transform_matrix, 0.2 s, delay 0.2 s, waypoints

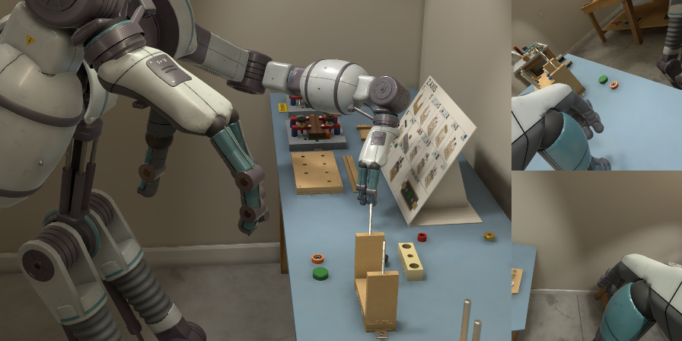R 470 -603 1351, 1 1 -100, 96 -26 1, 119, tips 21 -14 152, 30 130 154, 6 130 155. L 541 343 892, -1 1 -100, 3 100 1, 41, tips 21 -27 153, 34 -89 155, 9 -89 154. Base. Camera 733 -1234 1696, -27 87 -42, 96 28 -3
right matrix: 0.262 0.965 0.011 0.470 0.965 -0.262 0.010 -0.603 0.013 0.008 -1.000 1.351; gripper: 0.119; thumb: 0.021 -0.014 0.152; index: 0.030 0.130 0.154; middle: 0.006 0.130 0.155
left matrix: -1.000 0.029 -0.006 0.541 0.029 1.000 0.008 0.343 0.007 0.008 -1.000 0.892; gripper: 0.041; thumb: 0.021 -0.027 0.153; index: 0.034 -0.089 0.155; middle: 0.009 -0.089 0.154
base: 0.000 0.000 0.000

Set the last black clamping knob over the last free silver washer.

right matrix: 0.262 0.965 0.020 0.470 0.965 -0.262 0.007 -0.601 0.012 0.018 -1.000 1.352
left matrix: -1.000 0.029 -0.005 0.541 0.029 1.000 0.004 0.345 0.005 0.004 -1.000 0.892; thumb: 0.022 -0.027 0.153; index: 0.034 -0.088 0.155
base: 0.001 -0.007 -0.009
